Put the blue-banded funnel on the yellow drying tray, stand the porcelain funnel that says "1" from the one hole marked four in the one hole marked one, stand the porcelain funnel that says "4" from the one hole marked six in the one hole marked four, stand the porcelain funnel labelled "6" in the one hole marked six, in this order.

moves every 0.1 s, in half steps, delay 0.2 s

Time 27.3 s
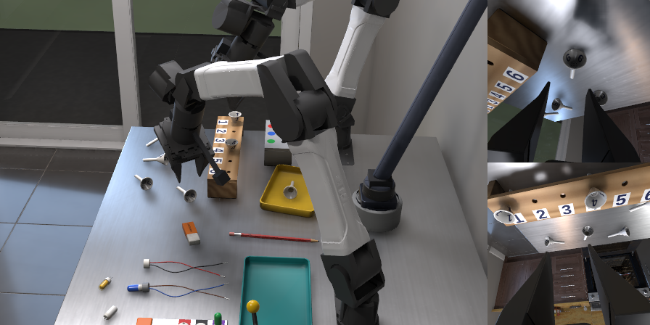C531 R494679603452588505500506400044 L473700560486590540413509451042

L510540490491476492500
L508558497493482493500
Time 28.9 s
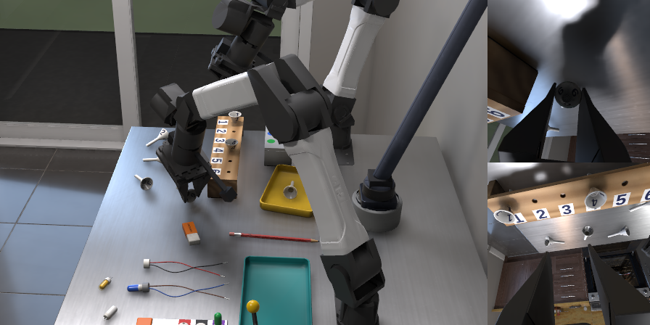C531 R494679603452588505500506400044 L473712559484592536421510440029

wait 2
L497484500500500500500
L493456504504498501500
L496442504505490491500
L497432503508478480500
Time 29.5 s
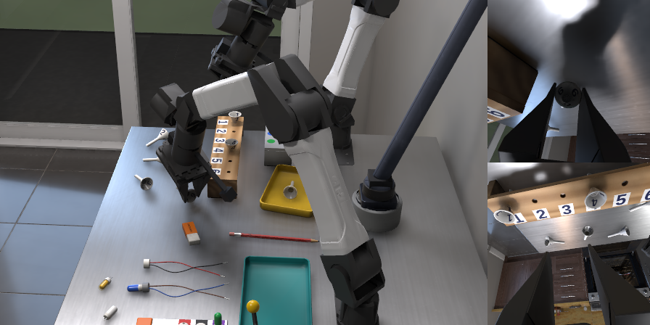C531 R494679603452588505500506400044 L473712559484592536421510440028

L502418507510464466500
L509414511513452454500
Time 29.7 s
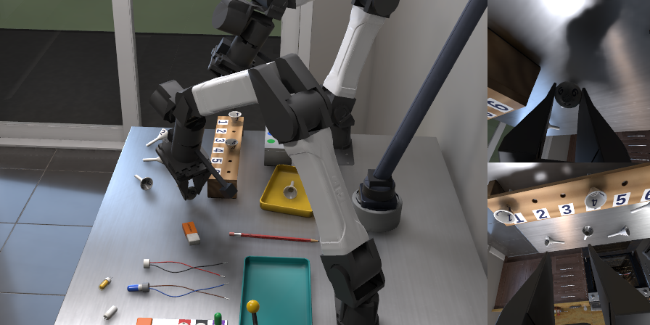C531 R494679603452588505500506400044 L474709559486592535422512438028

L519426515511448447500
L527446515508446442500
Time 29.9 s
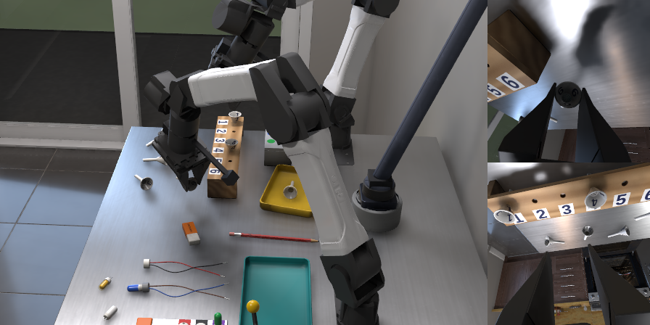C531 R494679603452588505500506400044 L474703559491593537429520432028

L530460515505446439500
L529466516502444439500
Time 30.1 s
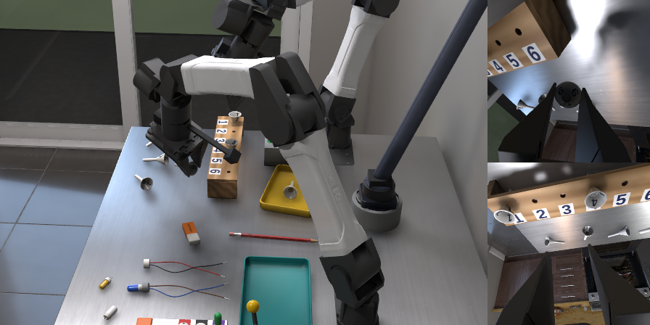C531 R494679603452588505500506400044 L474696560496592540440529426028

L526468519502444439500
L525472520501446441500
